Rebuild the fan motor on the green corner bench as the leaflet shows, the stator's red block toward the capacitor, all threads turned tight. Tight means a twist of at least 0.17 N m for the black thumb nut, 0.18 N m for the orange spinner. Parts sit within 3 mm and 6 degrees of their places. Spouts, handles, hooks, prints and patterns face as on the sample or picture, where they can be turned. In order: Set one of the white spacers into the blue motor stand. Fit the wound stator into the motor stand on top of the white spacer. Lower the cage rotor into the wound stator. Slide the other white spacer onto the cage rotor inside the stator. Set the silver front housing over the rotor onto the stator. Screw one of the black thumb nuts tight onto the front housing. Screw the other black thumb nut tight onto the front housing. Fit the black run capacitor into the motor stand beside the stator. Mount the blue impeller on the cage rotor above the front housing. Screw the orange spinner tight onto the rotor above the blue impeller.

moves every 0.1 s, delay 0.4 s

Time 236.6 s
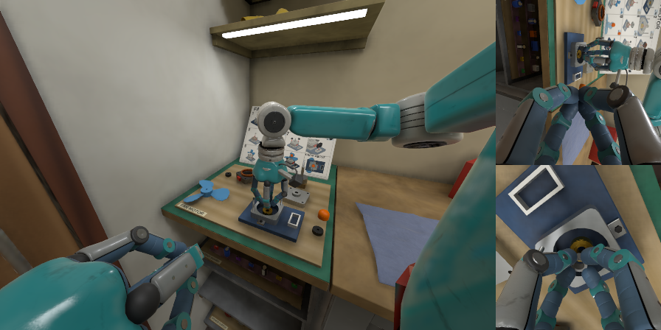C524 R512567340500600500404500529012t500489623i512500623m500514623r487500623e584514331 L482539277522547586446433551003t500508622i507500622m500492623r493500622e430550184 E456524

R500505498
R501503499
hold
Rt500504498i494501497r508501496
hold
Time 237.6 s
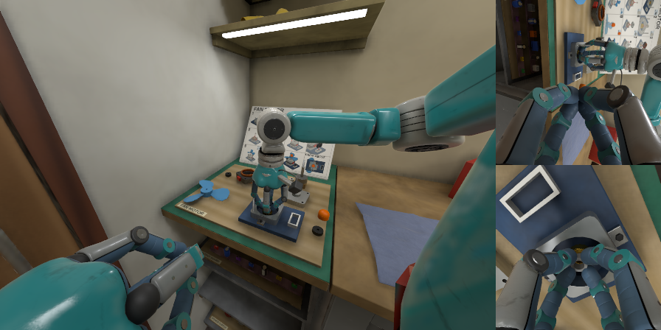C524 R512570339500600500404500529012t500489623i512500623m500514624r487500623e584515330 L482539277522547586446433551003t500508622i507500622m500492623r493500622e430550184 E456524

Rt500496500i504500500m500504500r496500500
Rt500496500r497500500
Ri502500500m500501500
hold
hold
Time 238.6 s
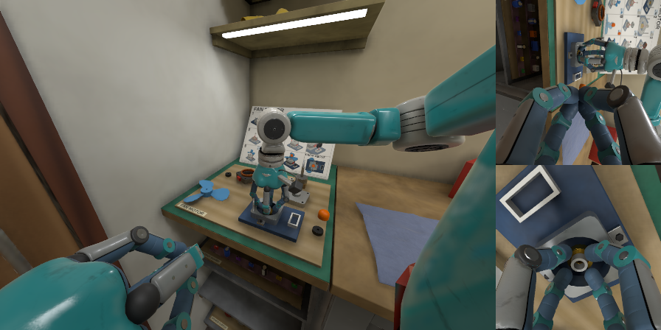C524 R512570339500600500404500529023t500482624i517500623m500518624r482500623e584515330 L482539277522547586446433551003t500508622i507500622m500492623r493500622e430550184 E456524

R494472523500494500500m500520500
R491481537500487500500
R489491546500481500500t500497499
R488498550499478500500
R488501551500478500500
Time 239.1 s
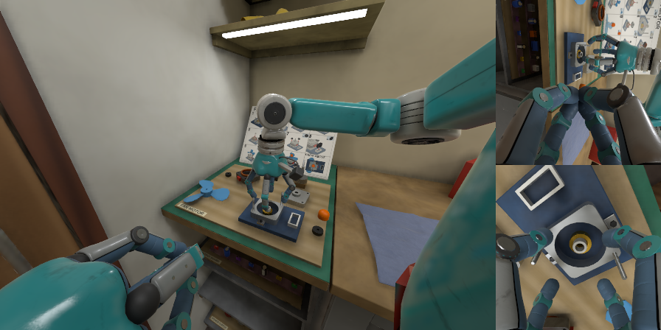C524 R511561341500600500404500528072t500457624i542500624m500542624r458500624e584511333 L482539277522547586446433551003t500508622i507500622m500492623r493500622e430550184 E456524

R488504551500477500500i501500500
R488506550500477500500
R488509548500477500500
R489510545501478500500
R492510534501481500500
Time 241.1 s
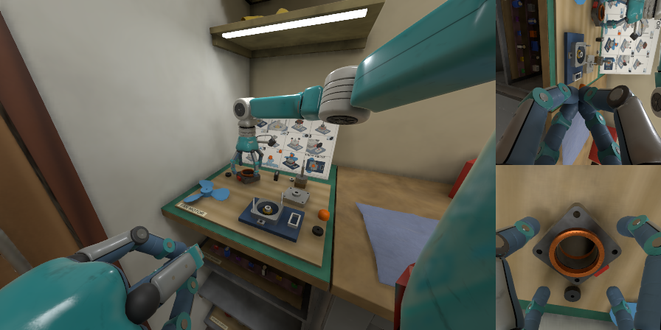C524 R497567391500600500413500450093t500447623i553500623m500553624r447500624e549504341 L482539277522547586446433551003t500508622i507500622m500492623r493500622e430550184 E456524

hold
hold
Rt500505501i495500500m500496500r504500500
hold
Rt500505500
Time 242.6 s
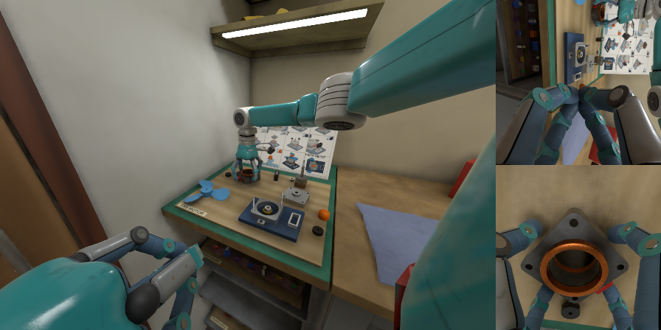C524 R497573391500600500413500450083t500449623i543500623m500545624r456500623e548506340 L482539277522547586446433551003t500508622i507500622m500492623r493500622e430550184 E456524

Rt500525496i468500489m500466490r532500489
Rt500523496i466500488m500465489r535500488
hold
R501493498500498500500
R502485494500495500500
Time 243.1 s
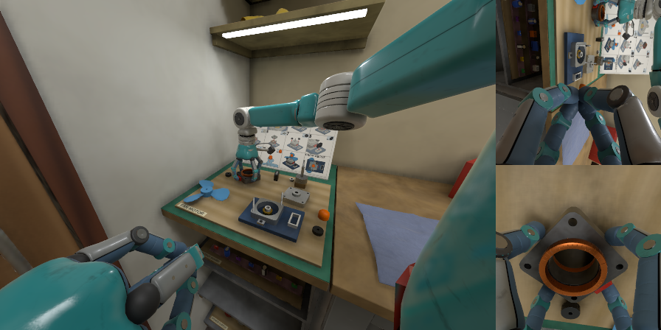C524 R497574391500600500413500450076t500454623i540500623m500543623r459500623e548506340 L482539277522547586446433551003t500508622i507500622m500492623r493500622e430550184 E456524

R503474487500484500500i466500487
R506464476500467500500
R510459466500455500500
R512462459500450500500
R513470455499449500500
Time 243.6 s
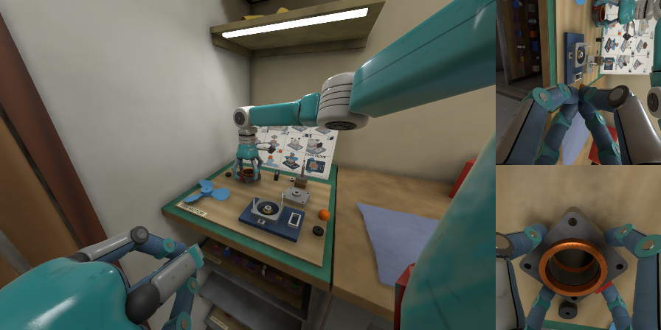C524 R498573390500600500414500448074t500455623i539500623m500542623r459500623e550506340 L482539277522547585446433551003t500508622i507500622m500492623r493500622e431550184 E456524

R513477453499449500500
R513482451499448500500
R514486450499448500500
R514492450499448500500
R513498452500449500500
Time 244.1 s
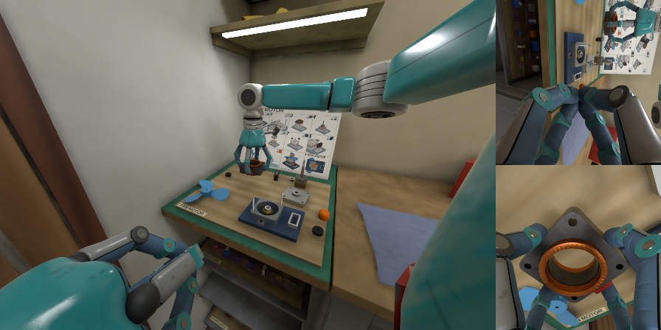C524 R503556372500600500477500403074t500455623i539500623m500542623r459500623e569500341 L482539277522547586446433551003t500508622i507500622m500492623r493500622e430550184 E456524

R511503459500455500500
R508506471499465500500
R505506484499478500500
R501502494500490500500
R500497499
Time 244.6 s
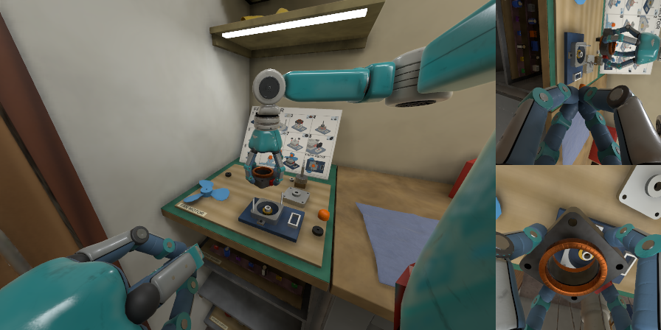C524 R510552347500600500566500425074t500455623i539500623m500542623r459500623e583495339 L482539277522547586446433551003t500508622i507500622m500492623r493500622e430550184 E456524

hold
hold
R500496499
R500497499
R500500499500501501500
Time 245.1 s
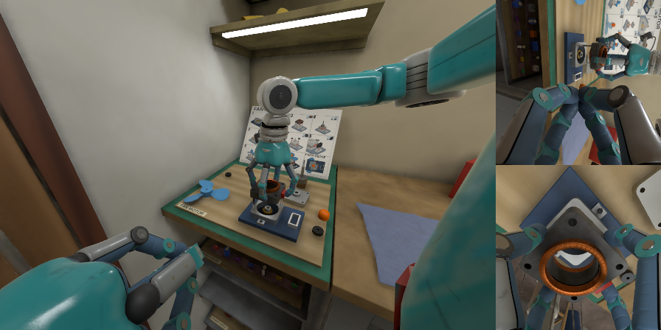C524 R512556339500600500589500454074t500455623i539500623m500542623r459500623e585495338 L482539277522547586446433551003t500508622i507500622m500492623r493500622e430550184 E456524

R501504498500501502500i466501487r534501488
R502508498i466501487r534501488
R501512499i466501487r534501488
R500515499501500500500i466501487r534501488
R500515499i466501487r534501488
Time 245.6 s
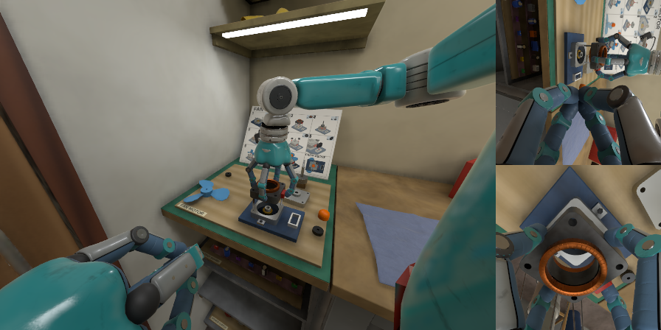C524 R512556339499600500588501453074t500455623i539500623m500542623r459500623e585495338 L482539277522547586446433551003t500508622i507500622m500492623r493500622e430550184 E456524

R501511499i466501487r534501488
R501506499i466502487r534502488
R500501499i466502487r534502488
R500498499i466502487r534502488
Ri466502487r534502488
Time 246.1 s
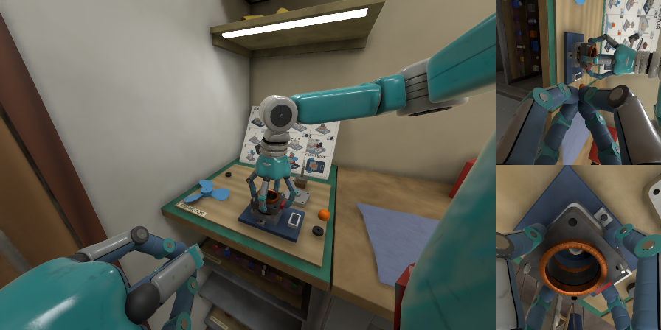C524 R513565338499600501588502453074t500455623i539500623m500542623r459500623e586499337 L482539277522547586446433551003t500508622i507500622m500492623r493500622e430550184 E456524

Ri466502487r534502488
R501499499t500517497i474501492m500474493r526501493
Rt500506500i491501499m500491499r509501499
R500499499t500499500i501500500m500501500r499500500
Rt500498500i502500500m500502500r498500500
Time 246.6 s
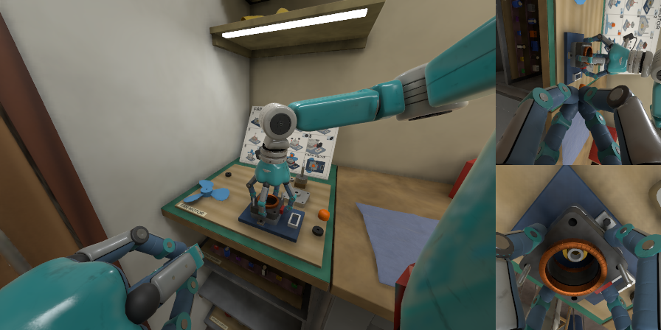C524 R513568338498600501588502453074t500455623i539500623m500542623r459500623e585501337 L482539277522547586446433551003t500508622i507500622m500492623r493500622e430550184 E456524

R501497499t500497500i503500500m500503500r497500500
R501490499t500496500i503500500m500503500r496500500
R500482499t500495500i509500500m500505500r493500500
R500479499t500498500i507500500
R500481500t500501500
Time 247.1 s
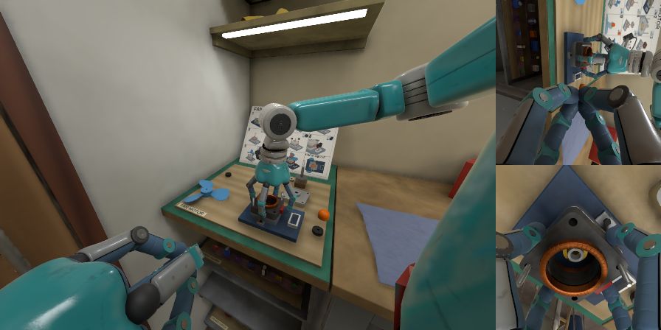C524 R512568339498600501588502453078t500453623i542500623m500545623r457500623e585501337 L482539277522547586446433551003t500508622i507500622m500492623r493500622e430550184 E456524

R500488500t500502500
R501495500
hold
hold
hold
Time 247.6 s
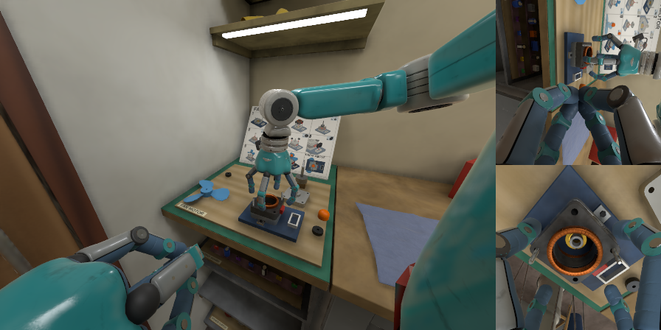C524 R512561338498600501588502453087t500448623i549500623m500549623r451500623e586497338 L482539277522547586446433551003t500508622i507500622m500492623r493500622e430550184 E456524

Re501509497
Re500518494
Re501525491
Re500528489
Re499526489
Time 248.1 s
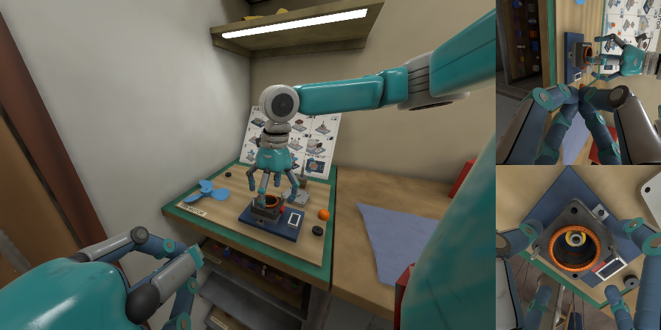C524 R513559338498600501588502453086t500450623i549500623m500550623r450500623e586496338 L482539277522547586446433551003t500508622i507500622m500492623r493500622e430550184 E456524

hold
Re499507497
hold
hold
hold
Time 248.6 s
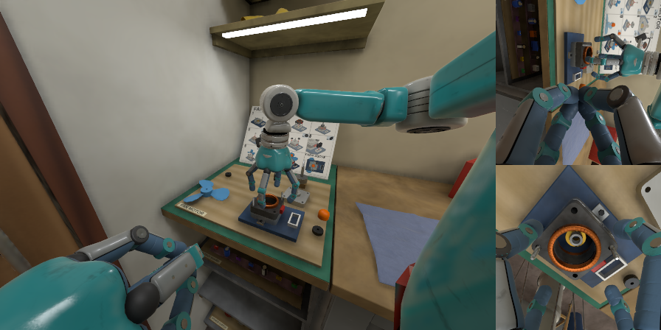C524 R513559338498600500588502453086t500450623i550500623m500550623r450500623e586508333 L482539277522547586446433551003t500508622i507500622m500492623r493500622e430550184 E456524

R505491506500505500500t500507500i493500500m500493500r507500500
R512483514500510500500t500512500i488500500m500488500r512500500
R521478525500514500500t500512500i488500500m500488500r512500500
R528476533500516499500t500512500i488500500m500488500r512500500
R532479538500516499500t500512500i488500500m500488500r512500500
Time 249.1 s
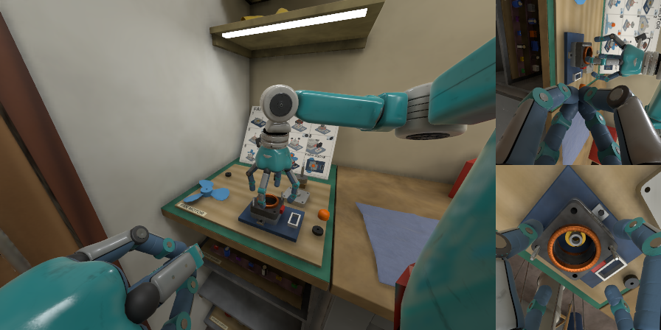C524 R513559338498600501588502453086t500450623i550500623m500550623r450500623e586510332 L482539277522547586446433551003t500508622i507500622m500492623r493500622e430550184 E456524

R534485541500516499500t500512500i488500500m500488500r512500500
R535491542501517500500t500512500i488500500m500488500r512500500e516486495
R535495543501517500500t500501500i496500500m500496500r504500500e512491495
R535498542500516499500t500507498i489500497m500490497r510500497
R533500540500516499500t500504500i496500500m500497500r503500500
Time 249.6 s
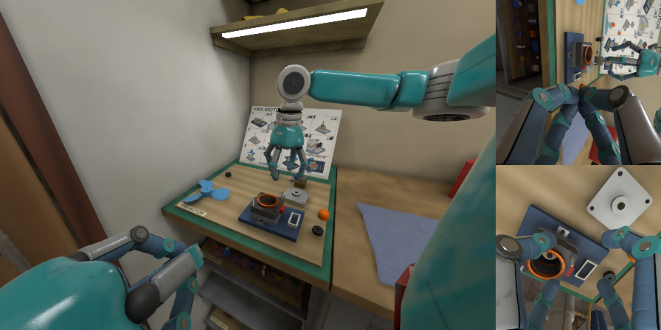C524 R522550350499600501576501435059t500464623i536500623m500537623r463500623e595500333 L482539277522547586446433551003t500508622i507500622m500492623r493500622e430550184 E456524

R526503531501513499500t500505499i493500498m500493498r507500498
R518504521501510500500t500512495i483500492m500483493r517500493
R509503510501505500500t500501500i498500500m500498500r502500500
R503500503t500508497i489500496m500490496r510500496
Rt500494503i509500504m500508504r492500504
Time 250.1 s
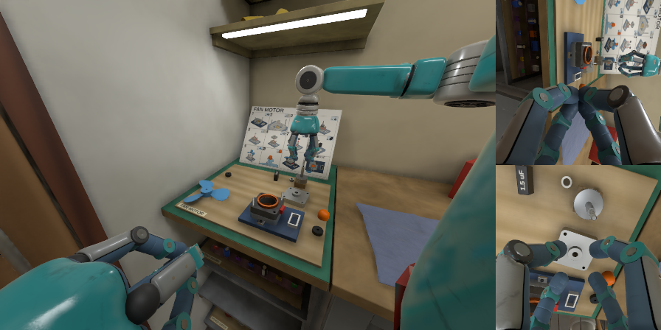C524 R542548375500600500550500413031t500478622i521500622m500522622r478500622e600494331 L482539277522547586446433551003t500508622i507500622m500492623r493500622e430550184 E456524

Ri507500503
R500500499
R499506500499500501500
R498514500
R498523500499500501500
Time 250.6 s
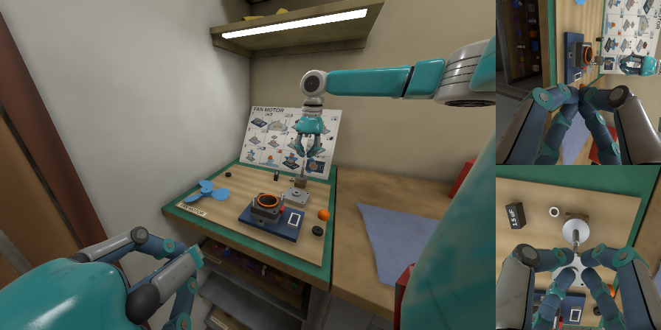C524 R547549381500600501542501409014t500485620i512500620m500513620r487500619e600494331 L482539277522547586446433551003t500508622i507500622m500492623r493500622e430550184 E456524

R499528499
R500524499
R500517499
R500508500
hold
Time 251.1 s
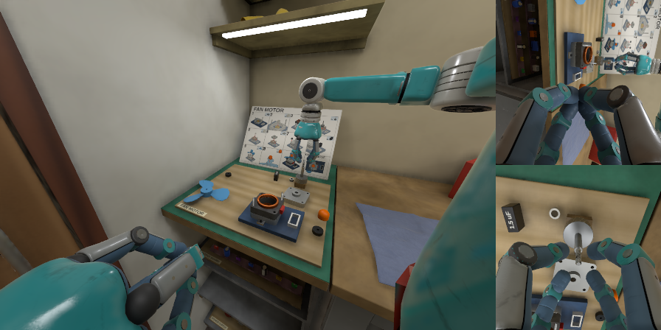C524 R547553382499600500542501409028t500479623i520500623m500520623r479500623e599497331 L482539277522547586446433551003t500508622i507500622m500492623r493500622e430550184 E456524

R501499500
hold
Rt500504500i496500500m500497500r503500500
Rt500505500m500496500r504500500
Ri495500500m500496500
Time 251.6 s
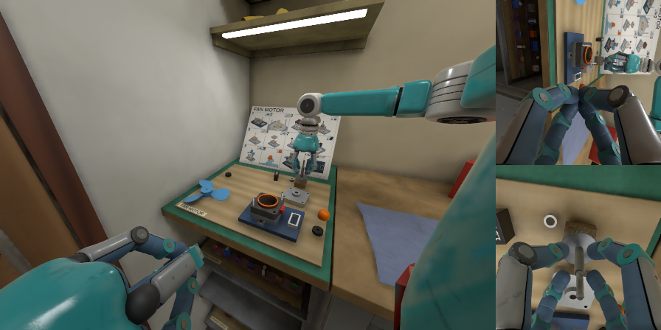C524 R546563382499600500542500409028t500479623i520500623m500520623r479500623e598502330 L482539277522547586446433551003t500508622i507500622m500492623r493500622e430550184 E456524

Rt500505500i495500500m500496500r504500500
Rt500505500i495500500m500496500r504500500
Ri495500500m500495500r504500500
Rt500505500i495500500m500495500r504500500
Rt500505500i495500500m500495500r505500500
Rt500505500i495500500m500495500
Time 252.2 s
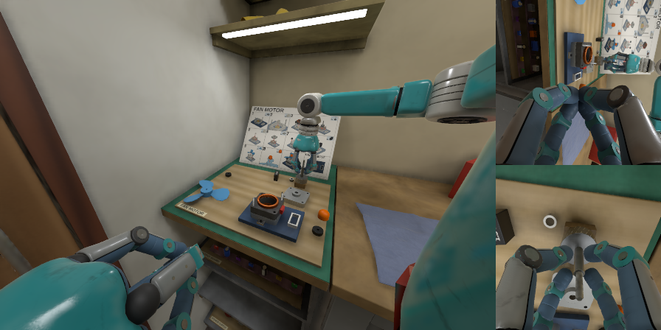C524 R546563382499600500542500409019t500484623i516500623m500517623r483500623e598501330 L482539277522547586446433551003t500508622i507500622m500492623r493500622e430550184 E456524

Rt500499500i500500499m500495500r505500500
R500499499i500500499m500499499r505500500
Rt500501499i498500499m500498499r502500500
Rt500511495i485500493m500487493r512500493
Rt500518490i476500485m500478485r520500485
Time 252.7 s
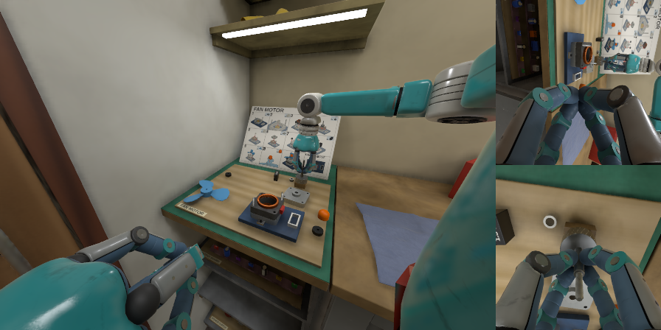C524 R546563382499600500542500409007t500490624i511500624m500511623r489500623e598501330 L482539277522547586446433551003t500508622i507500622m500492623r493500622e430550184 E456524

R500497499t500517490i475500484m500476484r521500484
R500488499r520500485
R498477498r519500487
R488471486t500518489i473500481m500475482r522500484
R477470473t500516490i475500483m500476484r520500486
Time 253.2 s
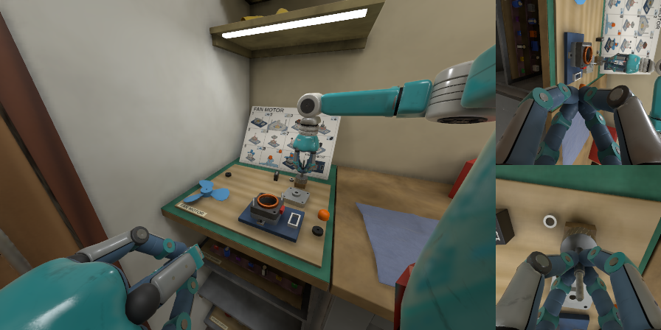C524 R546563381499600500542500409004t500492623i510500623m500509623r492500622e598502330 L482539277522547586446433551003t500508622i507500622m500492623r493500622e430550184 E456524

R471472465500501500500m500477484r519500487
R469475463i474500482m500476483r520500486
R468479462500501500500t500518488i472500479m500473480r523500483
R467483460500501500500t500520486i469500476m500471477r525500481
R466487459500501500500t500521485i468501475m500469476r526501480
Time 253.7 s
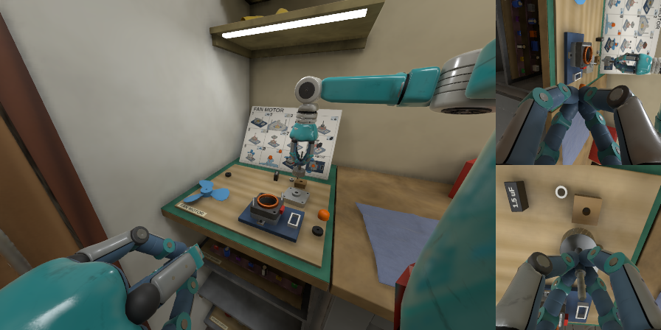C524 R540552374499600500542500409004t500492623i509500623m500509623r492500622e599497331 L482539277522547586446433551003t500508622i507500622m500492623r493500622e430550184 E456524

R466492459r526501480e480507509
R468503462500501500500e477510508
R472512465e477516505
R480516475
R489516486
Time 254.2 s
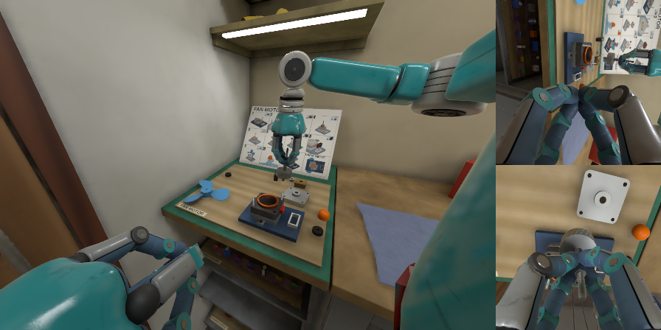C524 R522543353500600501540501408003t500493623i509500623m500509623r493500622e594499334 L482539277522547586446433551003t500508622i507500622m500492623r493500622e430550184 E456524

R495509494i468501474m500469475r525501480
hold
Ri468501474r525501480
Ri468501474r525501481
R501499499500501500500i468501474r525501481
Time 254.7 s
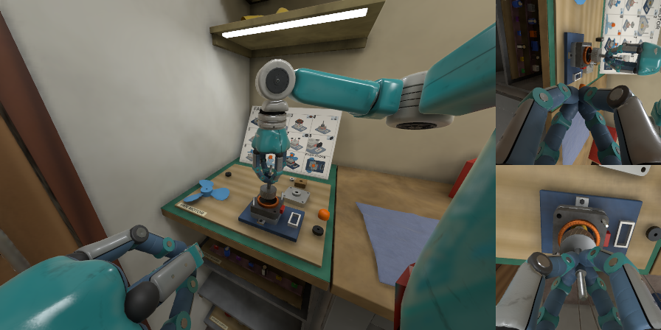C524 R511550339500600501539500408003t500493623i509500623m500509623r493500622e584505336 L482539277522547586446433551003t500508622i507500622m500492623r493500622e430550184 E456524

R502503499500501499500i468501474r525502481
R502508498501500498500i468501474r525502481
R501513498i468502473r525502481
R500515499i468502473r525502481
R501514499i468502473r525502481
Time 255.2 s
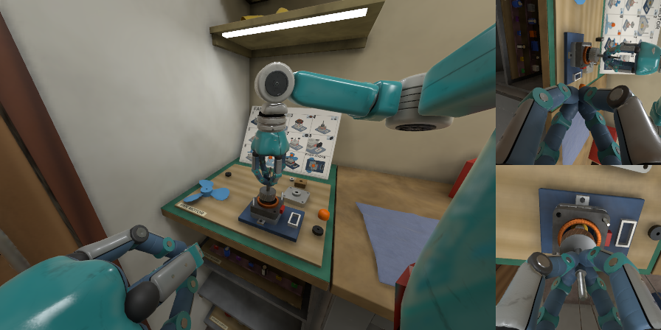C524 R511551339500600500539500408003t500493623i509500623m500509623r493500622e583506335 L482539277522547586446433551003t500508622i507500622m500492623r493500622e430550184 E456524

R501510499i468502474r524502482
R500504500i468502473r524502482
R500500499i468502473r524502482
Ri468502473r524502482
Ri468502473r524502482
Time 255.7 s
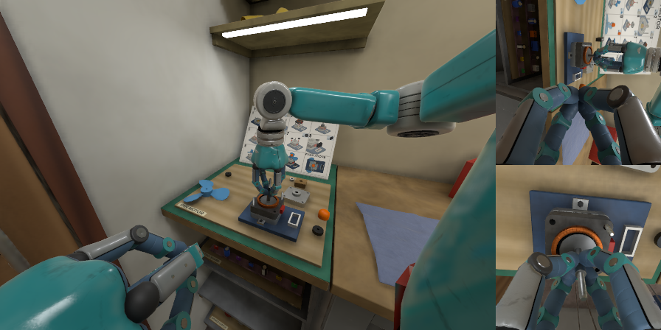C524 R511558339502600501539500408003t500493623i509500623m500509623r493500622e583509334 L482539277522547586446433551003t500508622i507500622m500492623r493500622e430550184 E456524

R501500500t500516490i474502482m500476483r519502488
Rt500506497i490501495m500491495r507501496
Rt500499500i501500500m500501500r499500500
Rt500498500i502500500m500502500r498500500
R500498499t500497500i503500500m500503500r497500500
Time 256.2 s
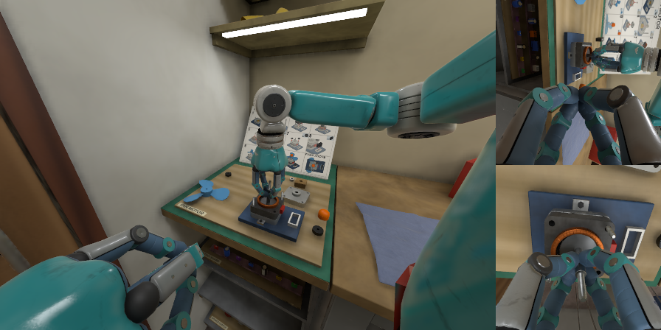C524 R511559339502600501539500408003t500493623i509500623m500509623r493500622e583510334 L482539277522547586446433551003t500508622i507500622m500492623r493500622e430550184 E456524

R500489499t500496499i504500499m500504499r496500499
R501478501t500491500i508500499m500508500r492500500
R504466507500501500500t500493500i506500500m500506500e503478508
R509462514499503500500i504500500e507469509
R516475528499506499500r497500501e513471505
R523493539499508499500e516483499
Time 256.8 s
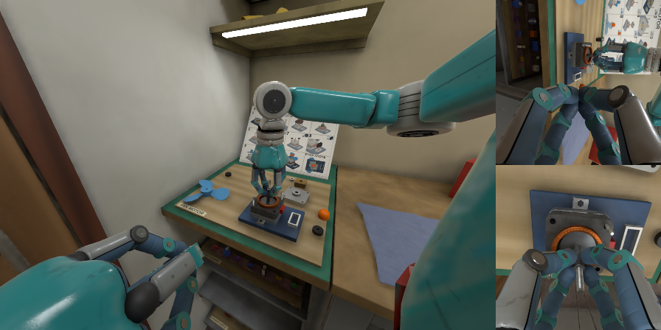C524 R511556339502600501539500408012t500488623i513500623m500513623r489500622e583509334 L482539277522547586446433551003t500508622i507500622m500492623r493500622e430550184 E456524

R526508544499508499500e515492496
R526516544498508499500
R525520542499508499500
R524522541499508498500
R524523540499508498500
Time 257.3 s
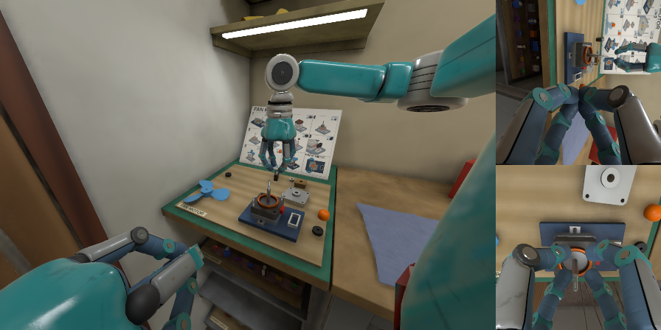C524 R519546353503600500530499405023t500482623i518500623m500518623r482500623e588497337 L482539277522547586446433551003t500508622i507500622m500492623r493500622e430550184 E456524

R523524540499509499500
R523526538500509499500
R521526535500508498500
R516522526500506498500
R510516517500504499500
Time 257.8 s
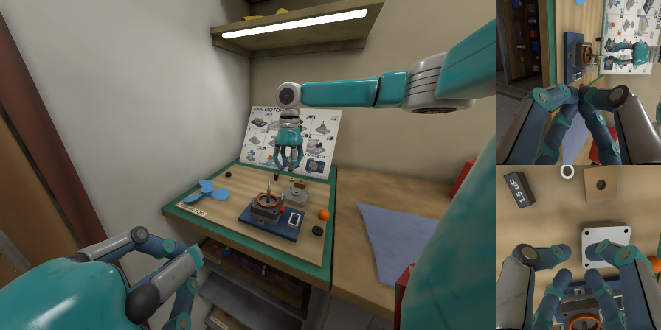C524 R532558375505600496515495401023t500482623i518500623m500518623r482500623e590498336 L482539277522547586446433551003t500508622i507500622m500492623r493500622e430550184 E456524

R505508508
R502502502
hold
R500499499500501500500
hold
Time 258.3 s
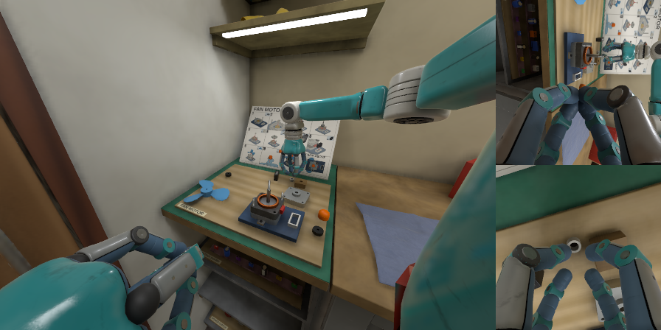C524 R540570390507600494503493400023t500482623i518500623m500518623r482500623e582503337 L482539277522547586446433551003t500508622i507500622m500492623r493500622e430550184 E456524

R500499500
R500505500
R499511501
R500514501
R500512500501499500500
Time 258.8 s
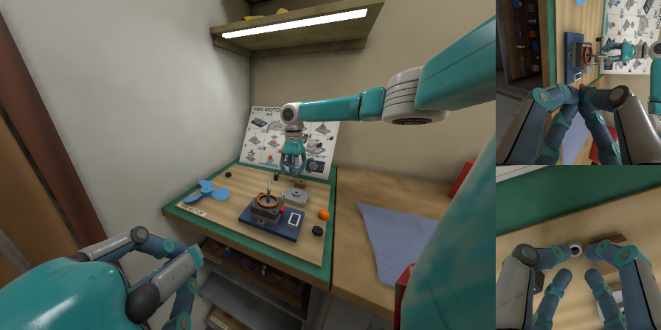C524 R540570390507600494503493400023t500482623i518500623m500518623r482500623e582503337 L482539277522547586446433551003t500508622i507500622m500492623r493500622e430550184 E456524

R500507499
R501501499
hold
hold
Rt500505500i495500500m500495500r505500500
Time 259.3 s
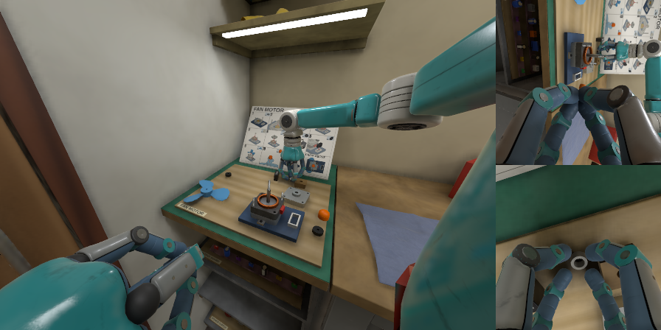C524 R540576390507600494503494400023t500482623i518500623m500518623r482500623e580506337 L482539277522547586446433551003t500508622i507500622m500492623r493500622e430550184 E456524

hold
Rt500505500r505500500
Rt500505500i495500500m500495500r505500500
Rt500505500i495500500m500495500r505500500
Rt500502499i497500499m500497499r503500499
Rt500504497i493500496m500492496r507500496
Rm500492495
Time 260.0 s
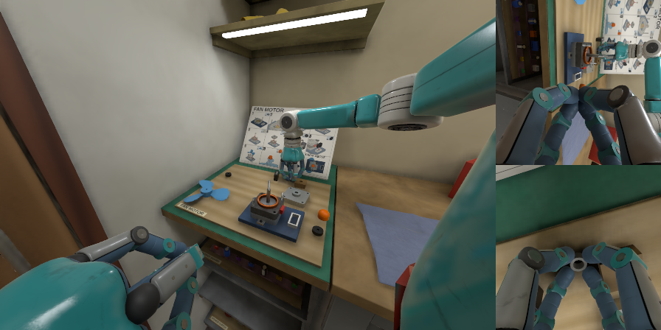C524 R540577390507600494503494400016t500486623i515500623m500515623r485500623e580506337 L482539277522547586446433551003t500508622i507500622m500492623r493500622e430550184 E456524

R500494499m500493496
R500484499m500494497
R497473495
R492463487
R488459479t500503499i497500499m500497498r504500498
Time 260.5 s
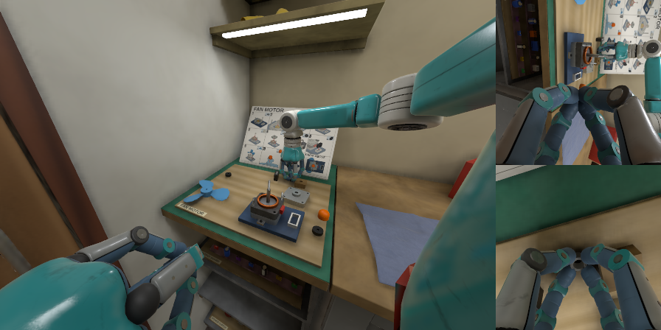C524 R540576390507600494503494400012t500487623i513500623m500513623r487500623e580506337 L482539277522547586446433551003t500508622i507500622m500492623r493500622e430550184 E456524

R485459473m500499500
R482463468t500500502i501500502m500501502r499500502
R480468464t500502501i499500502m500499502r501500502
R478474461t500503501m500498502
R476480459t500505500i496500501m500496500r503500501
